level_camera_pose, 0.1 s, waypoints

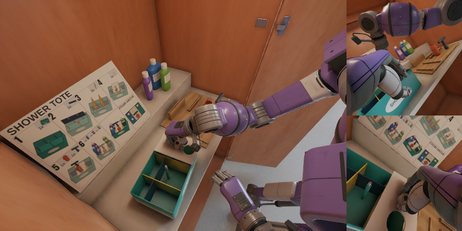R -23 544 341, 1 100 2, -88 0 48, 18, tips 14 29 124, 21 61 126, 4 64 126, -12 56 122. L 129 570 197, -24 81 53, 33 58 -74, 26, tips 15 -27 124, 21 -68 125, 4 -67 125, -13 -67 122. Base. Camera 697, -5 74 67, 100 7 0
R494636335501600502412500548018t500500500i500500500m500500500r500500500 L532643299476581553533558426026t500500500i500500500m500500500r500500500 B500500500

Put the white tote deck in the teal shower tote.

R490636328500600503411499546005t502517495i499490497m500494498r500501500 L532642299476581554532558426025
